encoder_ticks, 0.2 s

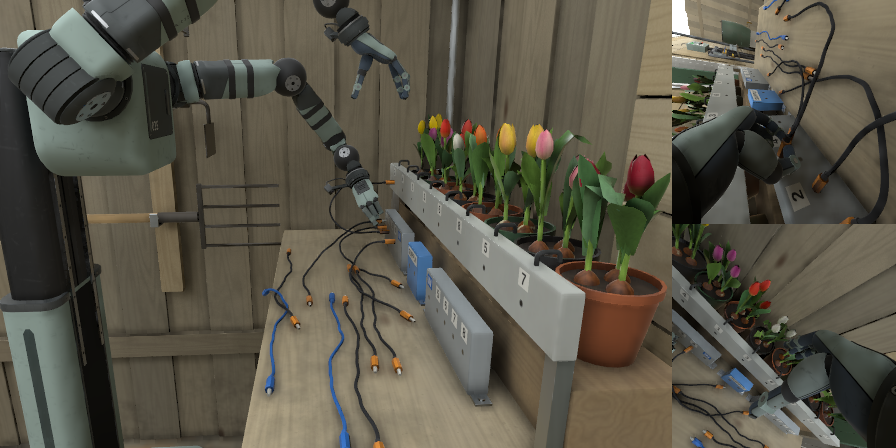R joints 132 -12 73 61 76 -12 -16, 549 81 1210, 0 0 -100, 100 0 0, 81, tips 13 -10 103, 18 89 104, 3 90 105, -11 90 102. L joints 100 15 -24 68 -65 -6 -93, 575 267 885, 46 0 -89, 1 100 0, 2, tips 15 -29 90, 15 -48 92, 5 -38 52, -9 -37 46. Torso joints 798. Base. Camera 405 -891 1198, 5 96 -26, 100 -6 -1
3544,1910,2879,2737,2917,1906,1860,81,13,-10,103,18,89,104,3,90,105,-11,90,102,3191,2217,1770,2819,1310,1985,993,2,15,-29,90,15,-48,92,5,-38,52,-9,-37,46,798,0,0,2048

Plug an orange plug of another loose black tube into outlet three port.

3544,1910,2879,2737,2917,1906,1860,81,13,-10,103,18,89,104,3,90,105,-11,90,102,3131,2227,1800,2741,1325,1963,1025,0,16,-40,85,18,-35,84,5,-38,52,-9,-37,46,798,0,0,2048
